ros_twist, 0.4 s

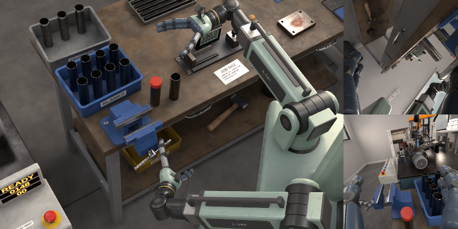R 522 -352 1203, 70 71 -8, 70 -71 -11, 126, tips 0 -75 146, 12 74 147, -12 74 147. L 427 -80 897, -3 -94 -33, 70 -26 67, 126, tips 0 89 138, 12 -74 147, -12 -74 147. Camera 356 793 2477, 7 -55 -83, -98 -21 6

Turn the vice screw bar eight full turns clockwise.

right_twist: {linear: {x: -0.001, y: 0.000, z: 0.001}, angular: {x: 0.00, y: 0.00, z: 0.00}}
right_gripper: {position: 0.126}
right_thumb: {thumb_x: 0.000, thumb_y: 0.000, thumb_z: 0.000}
right_index: {index_x: 0.000, index_y: 0.000, index_z: 0.000}
right_middle: {middle_x: 0.000, middle_y: 0.000, middle_z: 0.000}
left_twist: {linear: {x: 0.099, y: 0.086, z: -0.112}, angular: {x: 0.00, y: 0.00, z: 0.00}}
left_gripper: {position: 0.125}
left_thumb: {thumb_x: 0.000, thumb_y: -0.026, thumb_z: 0.012}
left_index: {index_x: 0.000, index_y: 0.000, index_z: 0.000}
left_middle: {middle_x: 0.000, middle_y: 0.000, middle_z: 0.000}
